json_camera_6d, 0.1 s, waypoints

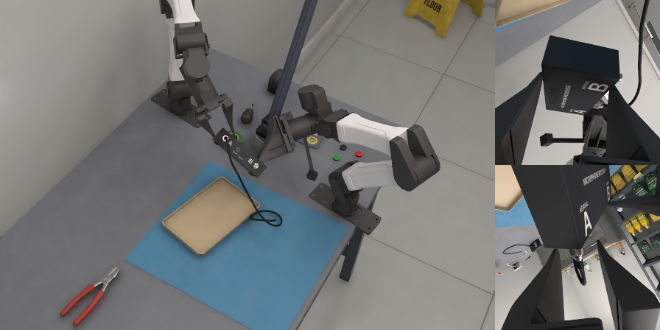R -58 -75 1656, 45 89 7, 89 -45 7, 42. L 37 -14 1718, -94 34 -8, 9 1 -100, 74. Camera 1395, 6 -68 -74
{"right": {"position": [-0.058, -0.075, 1.656], "rotation": [-0.099, -0.031, 0.995, 0.888, -0.454, 0.074], "gripper": 0.042}, "left": {"position": [0.037, -0.014, 1.718], "rotation": [0.340, 0.940, 0.036, 0.090, 0.005, -0.996], "gripper": 0.074}}

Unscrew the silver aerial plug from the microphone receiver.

{"right": {"position": [-0.060, -0.075, 1.657], "rotation": [-0.096, -0.045, 0.994, 0.954, -0.290, 0.079], "gripper": 0.042}, "left": {"position": [0.038, -0.013, 1.718], "rotation": [0.344, 0.939, 0.027, 0.085, -0.003, -0.996], "gripper": 0.069}}
